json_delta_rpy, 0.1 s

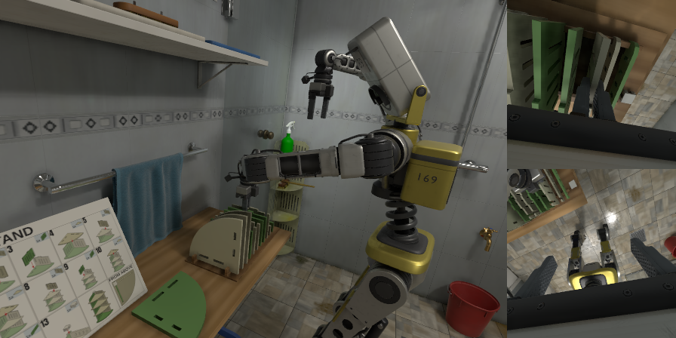R 348 -77 520, 0 0 -100, 0 -100 0, 110. L 520 108 112, 0 -1 -100, 22 -97 1, 7. Base. Camera -108 928 602, 57 -77 -28, -79 -61 8

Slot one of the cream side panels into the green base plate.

{"left": {"position": {"x": 0.1, "y": 0.0, "z": 4.2}, "grip": 0.00}}
